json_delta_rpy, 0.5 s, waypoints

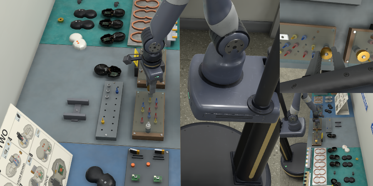R 316 55 875, 0 0 -100, 35 -94 0, 27. Base. Camera 313 1020 1902, 3 -67 -74, -100 -5 0

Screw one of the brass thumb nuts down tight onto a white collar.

{"arm": {"position": {"x": 0.4, "y": -0.4, "z": -0.3}, "rotation": {"roll": 0.0, "pitch": 0.0, "yaw": 0.3}, "grip": 0.38}}
